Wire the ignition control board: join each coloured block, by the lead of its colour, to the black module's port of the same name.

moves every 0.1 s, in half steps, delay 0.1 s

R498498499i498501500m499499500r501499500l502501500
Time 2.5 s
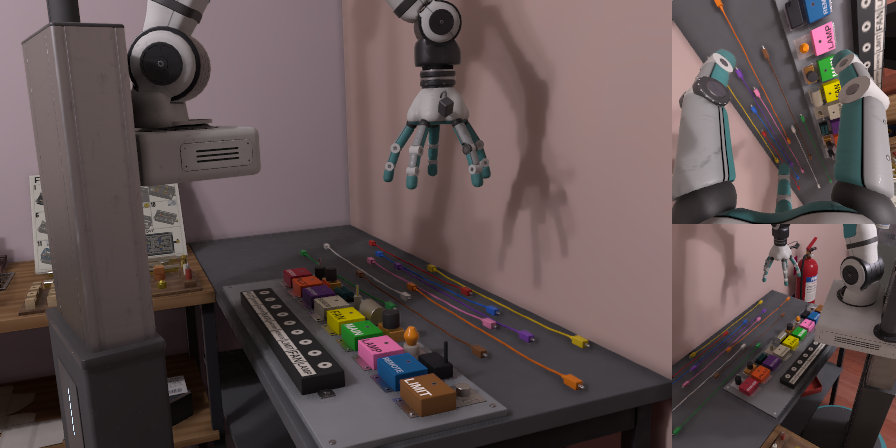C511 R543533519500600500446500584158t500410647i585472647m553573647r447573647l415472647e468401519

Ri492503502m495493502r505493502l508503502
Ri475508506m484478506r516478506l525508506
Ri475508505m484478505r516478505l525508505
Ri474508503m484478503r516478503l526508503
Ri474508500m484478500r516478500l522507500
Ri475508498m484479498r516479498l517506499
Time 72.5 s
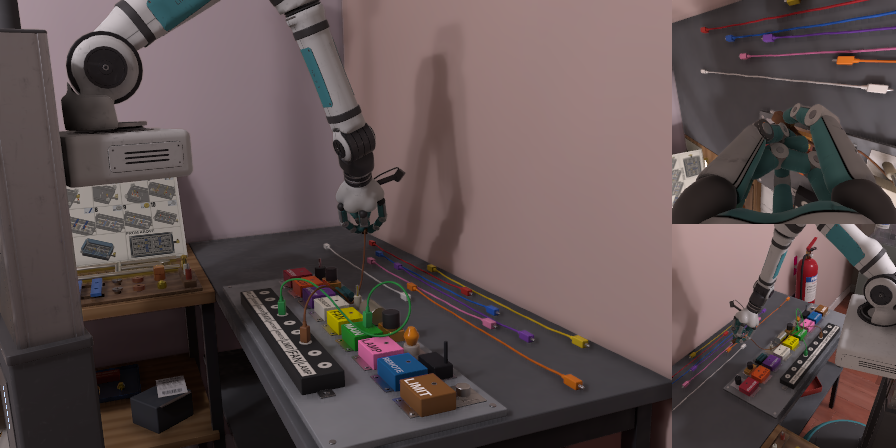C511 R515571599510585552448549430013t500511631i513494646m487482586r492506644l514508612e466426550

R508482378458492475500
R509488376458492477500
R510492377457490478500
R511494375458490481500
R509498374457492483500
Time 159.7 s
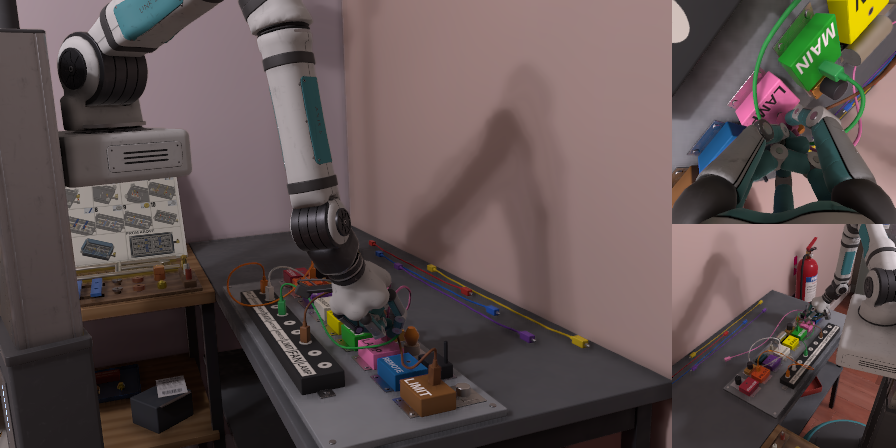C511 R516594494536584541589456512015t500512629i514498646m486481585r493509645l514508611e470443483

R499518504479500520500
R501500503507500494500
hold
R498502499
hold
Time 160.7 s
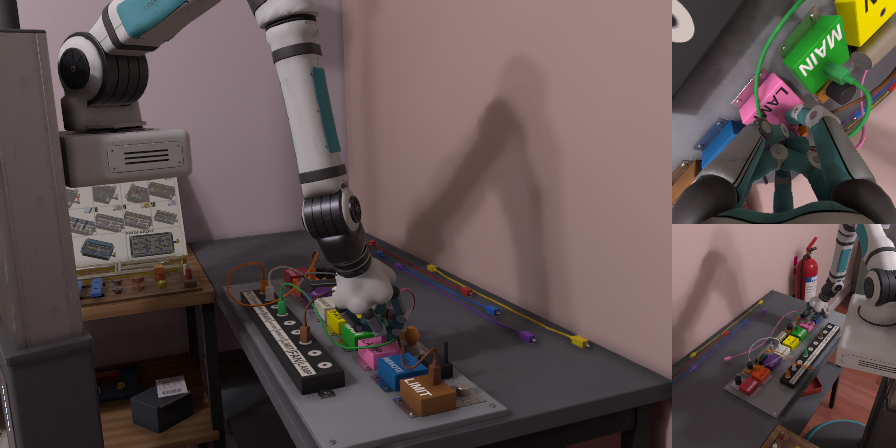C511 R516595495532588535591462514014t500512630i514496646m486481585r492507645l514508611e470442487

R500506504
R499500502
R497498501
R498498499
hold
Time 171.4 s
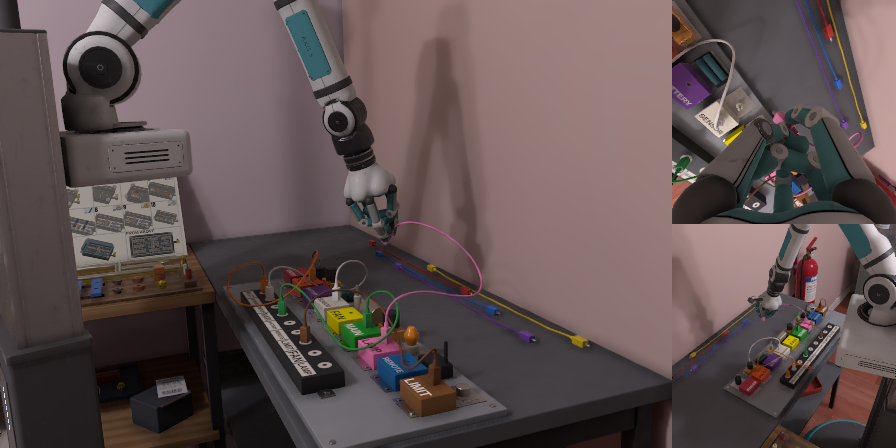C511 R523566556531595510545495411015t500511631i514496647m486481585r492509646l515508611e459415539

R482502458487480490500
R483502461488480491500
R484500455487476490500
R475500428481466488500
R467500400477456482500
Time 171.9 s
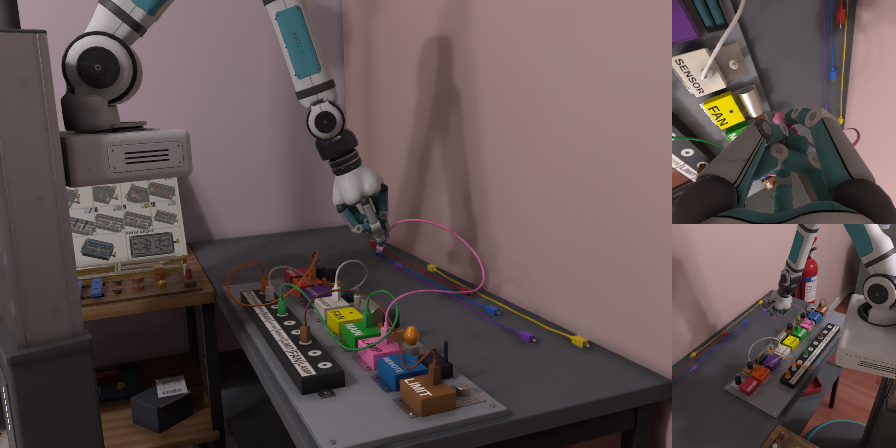C511 R519566545539592504562477425015t500511631i514496647m486481585r492509646l515508611e457413535

R462500386478452478500
R460500385483456478500
R460502391488464480500
R461504398495470481500
R461506403498476478500
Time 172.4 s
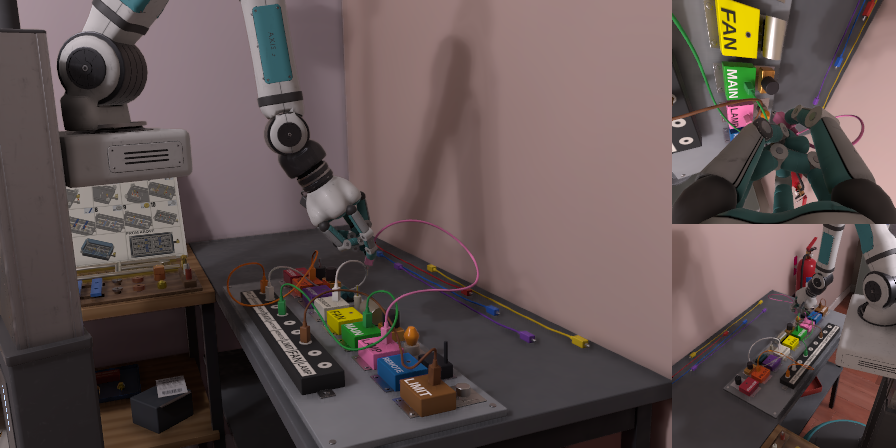C511 R510566516553585508579454459014t500511631i514496647m486481585r492509646l515508611e457413515

R462506405501480477500
R460508406503484477500
R456512405504490478500
R449522406506494479500
R439544420511502483500
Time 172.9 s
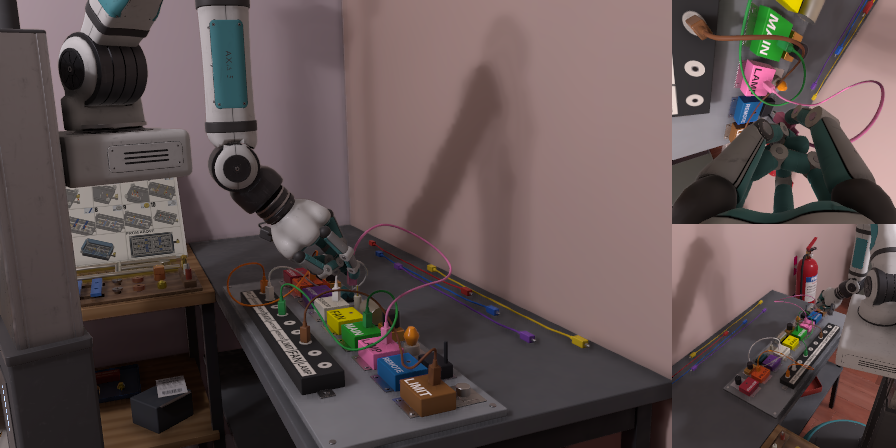C511 R500568491567572519574439472015t500511631i514496647m486481585r492509646l515508611e452421484

R436564440513508490500
R451572467512508498500
R473570487509506504500
R490556498507502505500
R496538500
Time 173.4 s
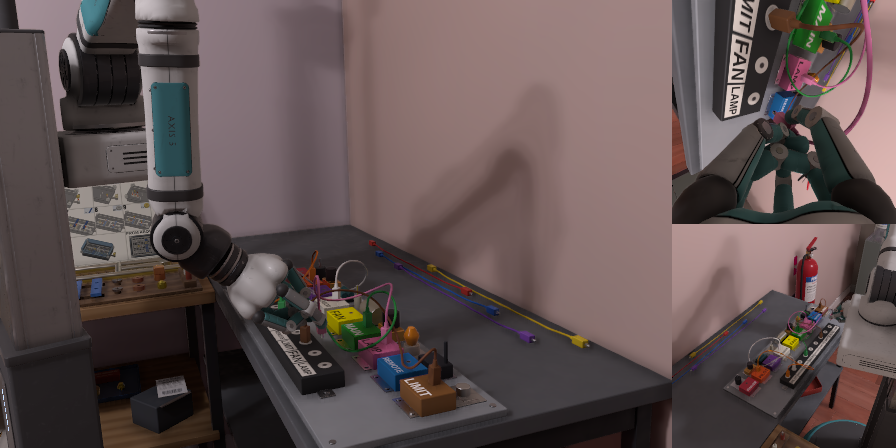C511 R487583477573564524568437462015t500511631i514496647m486481585r492509646l515508611e444441459

R497518501501500503500
R499504502
hold
hold
hold
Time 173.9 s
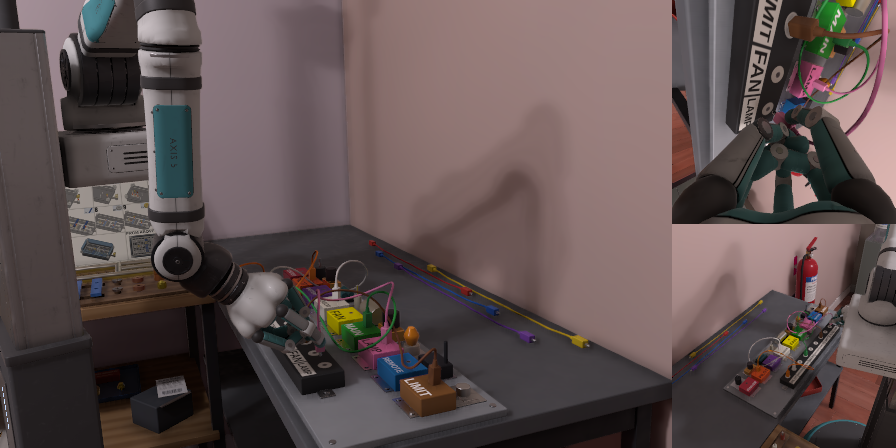C511 R487589477572565525569439461015t500511631i514496647m486481585r492509646l515508611e445446456

hold
R500500504
hold
hold
hold
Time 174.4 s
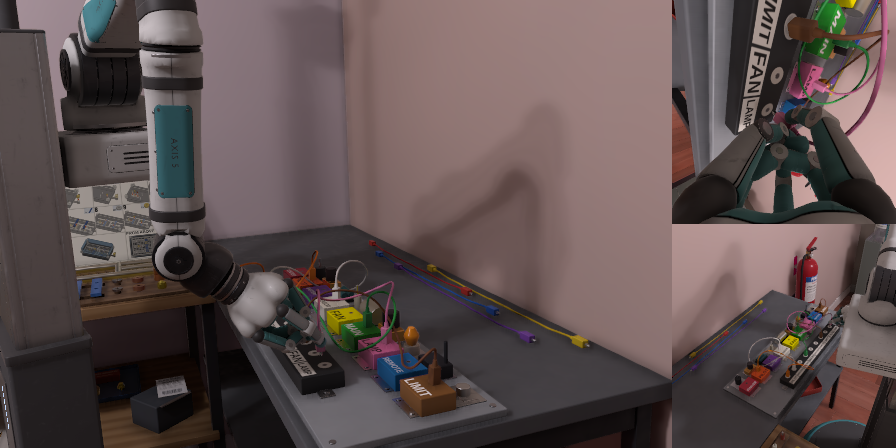C511 R487589477572565525569439461015t500511631i514496647m486481585r492509646l515508611e445446457

R499502502
R499506502495500502500
R499508502494500504500
R499508502495500502500
R503508499
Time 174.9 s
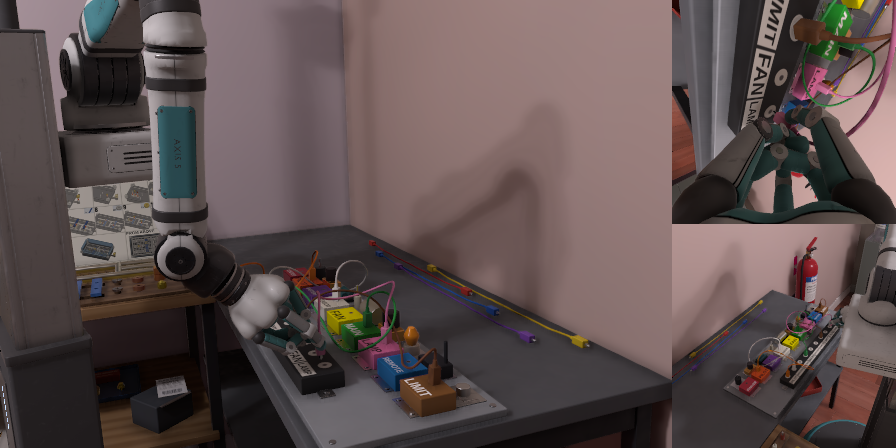C511 R487590477570567523570439463015t500511631i514496647m486481585r492509646l515508611e447447457

R507506499
R509504499
R504504500
R499504502
R497506501498500506500
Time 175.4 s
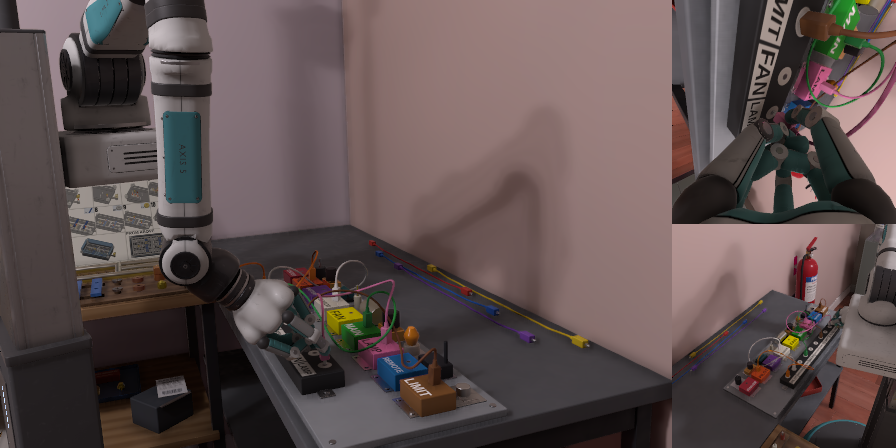C511 R488592477570567522570439463015t500511631i514497647m486481585r492509646l515508611e448448457

R499506502494500519500
R501508503491500529500
R502510505489500532500
R502510505490500535500
R500510504490500535500
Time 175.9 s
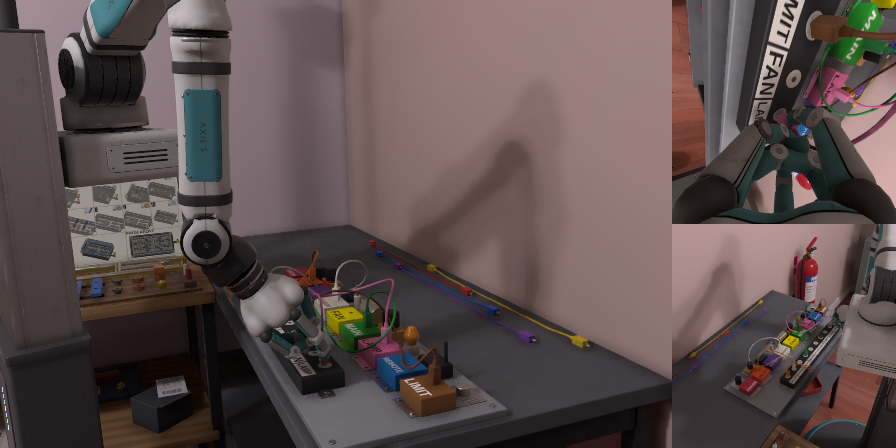C511 R488594476556581517581451467016t500512630i515499647m486481585r493510646l515508611e452442464

R502514505490500535500
R502514505490500535500
R500514504490500530500
R499518504494500521500
R500500500501500496500
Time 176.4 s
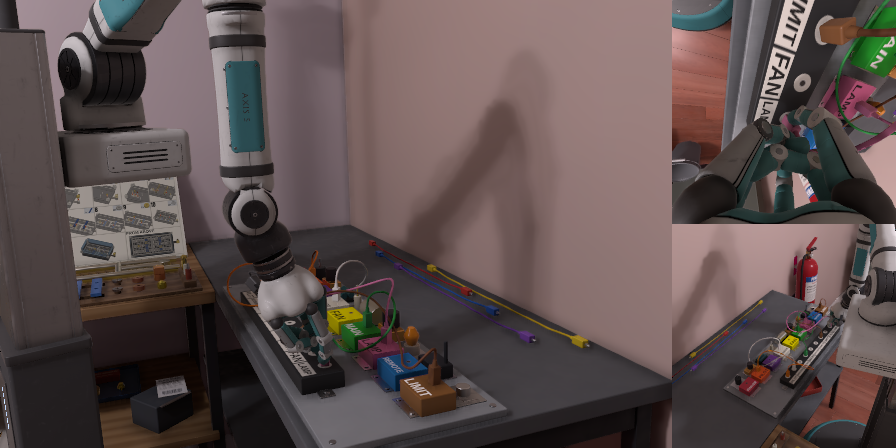C511 R488595476532594510591472470016t500513628i516500647m486482585r493511646l514509610e459435476

R502498501
hold
R499500502500500500500
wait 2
R503502503
R507502505
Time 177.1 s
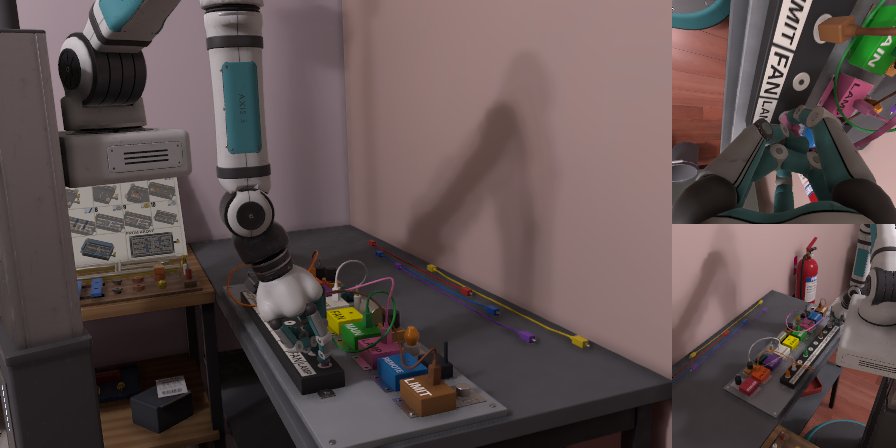C511 R488595476536593511590469470015t500512629i516498647m486482585r493510646l514508611e458435475

R505498504
R503496503
R501496503
hold
hold
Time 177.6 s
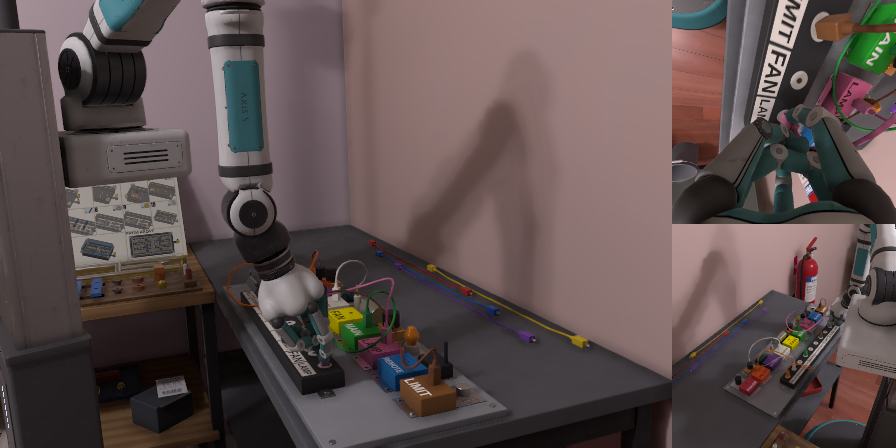C511 R488594476535593511590469470014t500511630i515496648m486482585r493509645l514508611e458435476

Ri503499500r496506499
Ri504498500r493509500
Rt500507492i506498500
Ri504499500r493509500
Ri501499500r499503501
Rt500507492r501500501
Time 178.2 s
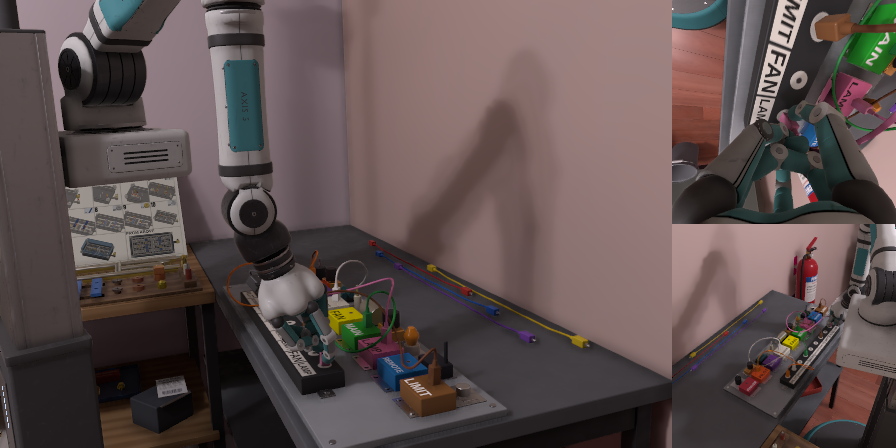C511 R488594476535593511590469470021t500511630i520495647m486481585r486517645l515508611e458435476

Rr503498501
Rt500507493i499500499r502498501
hold
hold
R493486501i500499500r501499500
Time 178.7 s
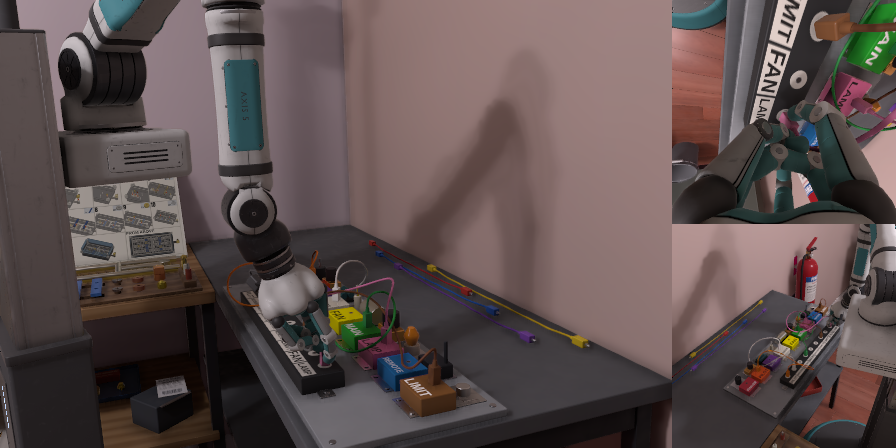C511 R489594476535593511590469470021t500511631i519494647m486481585r487517647l514508611e458435476

R487470499498502499500
R482450497497504497500t500507491
R482434497493502497500
R486414499482490501500
R498404506474478507500t500507492
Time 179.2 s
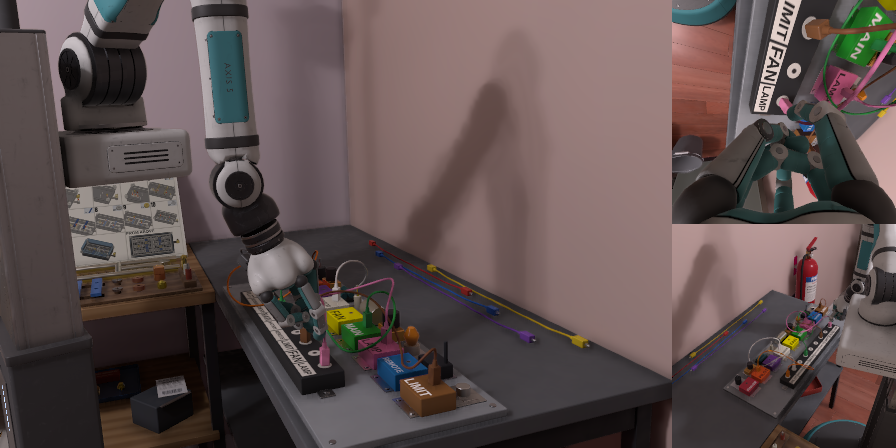C511 R485582475537593507589467470020t500511630i519494646m486481585r488516647l515508611e452425479

R523420522470466512500
R550446537468458515500
R567468548471452519500
R574482551473452519500
R580492553473452519500t500507492
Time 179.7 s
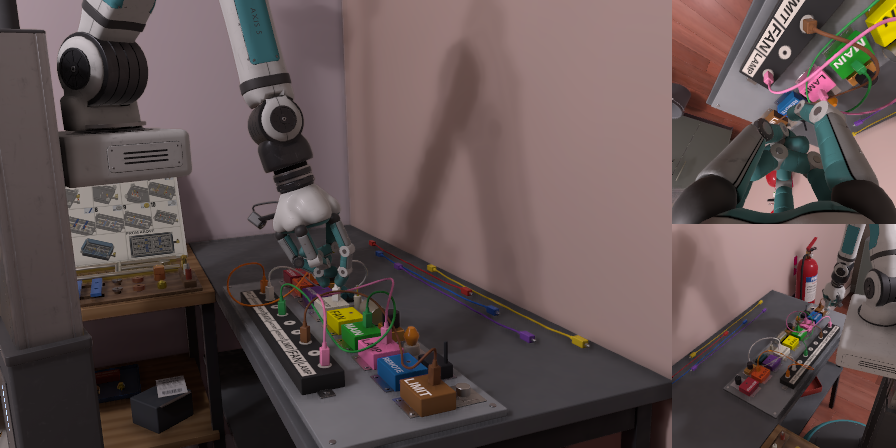C511 R495566483526596492596476513020t500511631i519494646m486481585r488516647l515508611e448410501

R585496558474454522500
R589500562476456523500t500507492
R589504564478460522500
R577508555486470514500
R561510542493480506500
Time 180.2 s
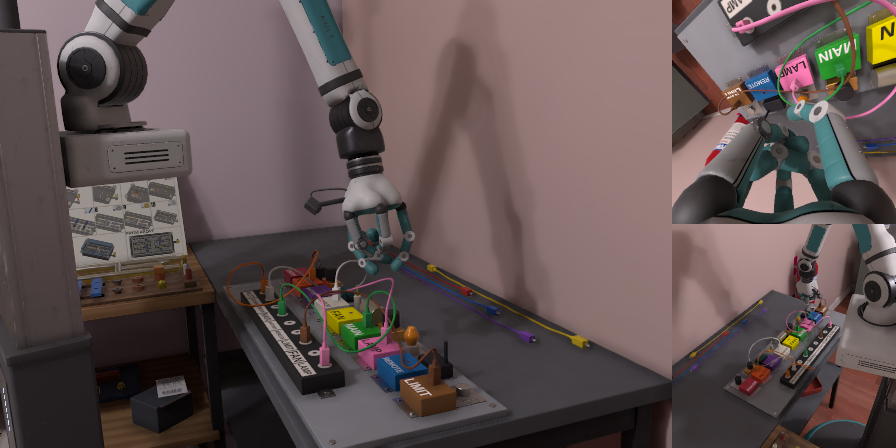C511 R518566499513597477585501553019t500510632i519494646m486481585r488516647l515508611e460416517

R536518523497490503500
R517522511
R505514504500498500500t500507492
hold
hold
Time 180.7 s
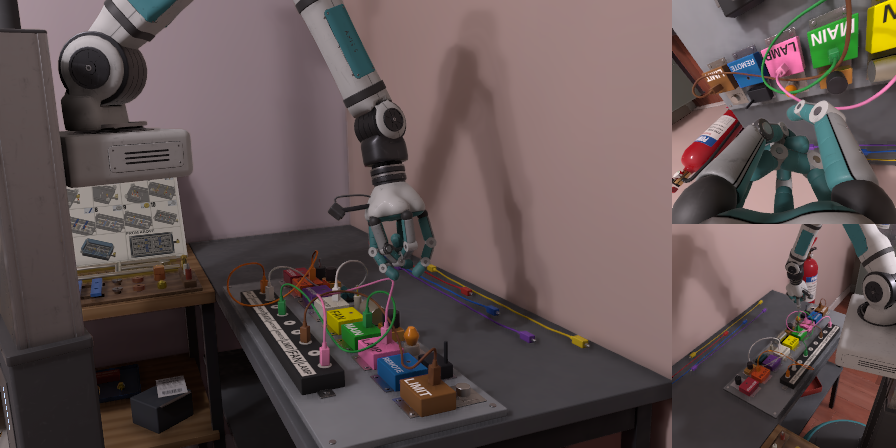C511 R526571503512596476581505559020t500511631i519494646m486481585r488516647l515508611e467422521

hold
hold
Rt500507492
R497498497
Rt500507492
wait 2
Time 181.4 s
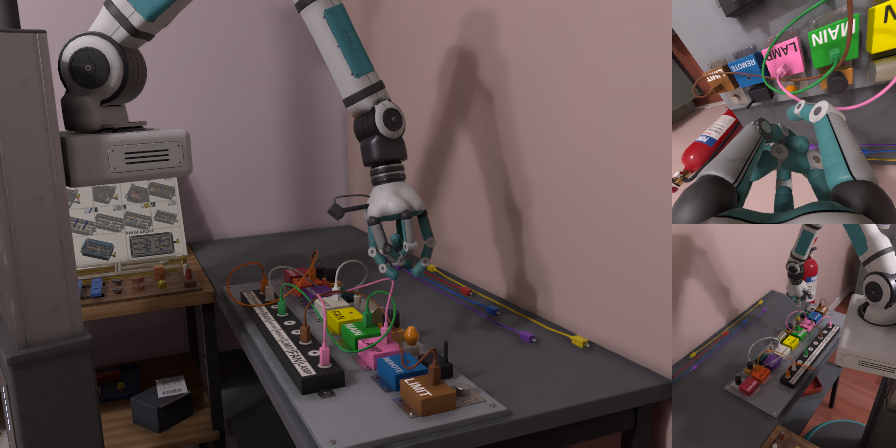C511 R526570503512596476581505558019t500510632i519494646m486481585r488516647l515508611e467422521

R498494499
R498482499e500484500
R496464499e500466500
R498452499t500507492e498454499
R498448499e496454500
R498454499e497458501
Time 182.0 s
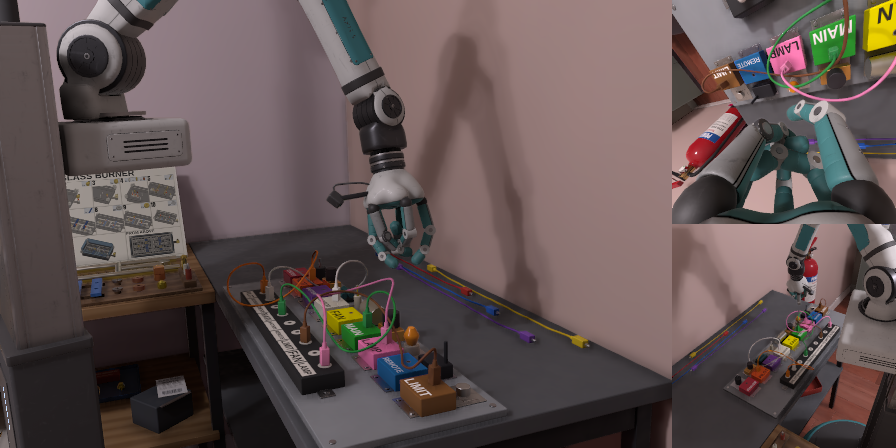C511 R525564503512596476581505558020t500511631i519494646m486481585r488516647l515508611e466416521

R497460501e500460500
R497462501e504462500
R498470499t500507492e509466499
hold
hold
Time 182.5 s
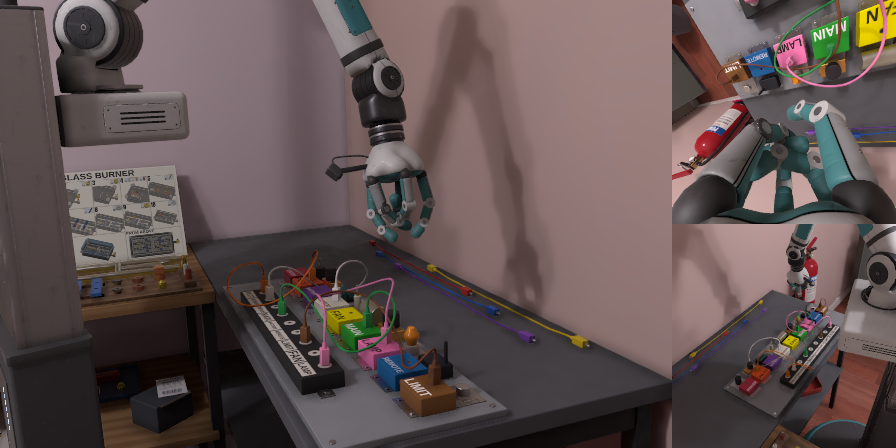C511 R525553503512596476581505559020t500511631i519494646m486481585r488516647l515508611e467405521

hold
hold
hold
B501500500
B508498500
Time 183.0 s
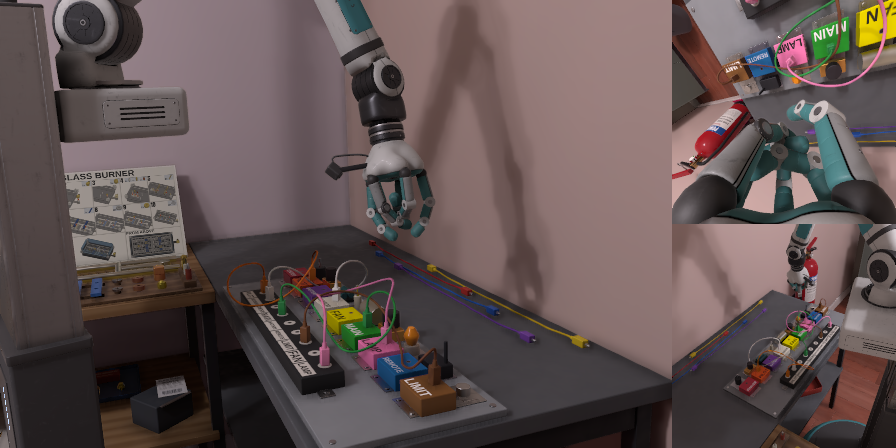C511 R525553503512596476581505558020t500511631i519494646m486481585r488516647l515508611e467405521

Rt500507492 B519495500
B530492500
B537490500
B541490500
B539491500
